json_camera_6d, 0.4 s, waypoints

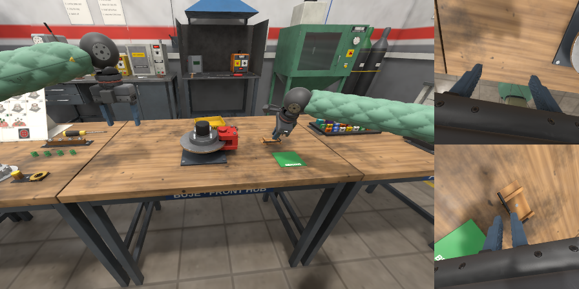R 264 -43 719, -5 51 86, 18 -84 51, 15. L -320 -78 543, 0 85 53, 100 -2 3, 80. Base. Head -6 31. Camera 411, 0 -85 -53
{"right": {"position": [0.264, -0.043, 0.719], "rotation": [-0.982, -0.182, 0.052, 0.183, -0.838, 0.514], "gripper": 0.015}, "left": {"position": [-0.320, -0.078, 0.543], "rotation": [-0.036, -0.526, 0.850, 0.999, -0.017, 0.032], "gripper": 0.080}, "base": [0.000, 0.000, 0.000], "head": [-0.101, 0.544]}

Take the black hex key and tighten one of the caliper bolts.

{"right": {"position": [0.278, -0.033, 0.734], "rotation": [-0.995, 0.051, -0.084, -0.084, -0.879, 0.469], "gripper": 0.015}, "left": {"position": [-0.320, -0.077, 0.543], "rotation": [-0.036, -0.525, 0.851, 0.999, -0.022, 0.029], "gripper": 0.080}, "base": [0.000, 0.000, 0.001], "head": [-0.101, 0.545]}
